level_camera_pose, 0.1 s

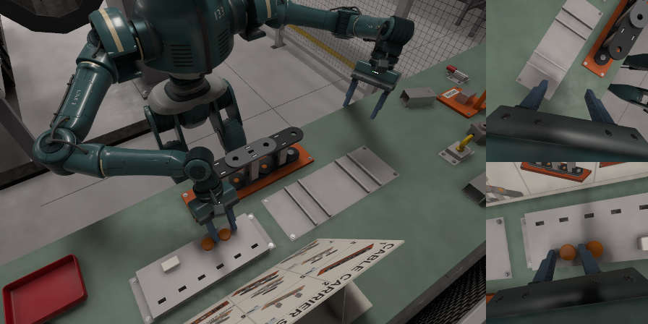R -51 702 357, 23 93 -30, -81 0 -59, 43. L 329 559 663, -24 92 -30, -78 0 63, 72. Base. Camera 746, 0 77 64, 100 1 0
R487676339523593470419500441043 L582640416476592470422500563072 B500500500

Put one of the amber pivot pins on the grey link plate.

R487677339523592469419501441043
